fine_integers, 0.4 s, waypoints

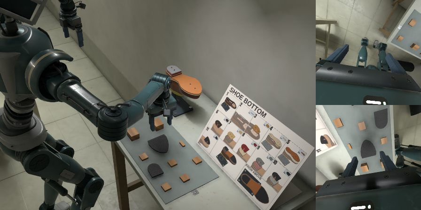R 339 -443 158, 1 1 -100, -96 27 -1, 65. L 328 130 316, 0 0 -100, 0 -100 0, 110. Base. Camera -353 -1172 1077, 53 57 -63, 73 -68 0
33898,-44267,15809,-18870,24917,-11,6529,32802,13023,31625,31404,24,17,11000,0,0,0

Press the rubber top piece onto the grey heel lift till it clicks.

24209,-51366,5447,-18687,25176,-57,6529,32795,13022,31619,31412,29,26,11000,2,20,-1
